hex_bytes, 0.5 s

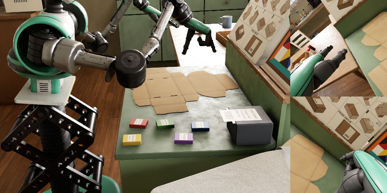R 191 372 1213, 0 100 0, 100 0 6, 72, tips 15 -12 123, 15 106 124, 6 43 74, -10 40 67, -22 39 60. L 39 392 1630, 0 100 0, -100 0 -6, 49, tips 69 -88 87, 34 -146 93, 6 -157 98, -23 -148 93, -50 -124 82. Base. Camera 567, -2 42 91, 100 5 0

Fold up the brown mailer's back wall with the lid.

8008008008008008004108008008008008008008008008008008008008008008008008008008008008007D58008008008008008008008008008008008008008008006E29B68CB
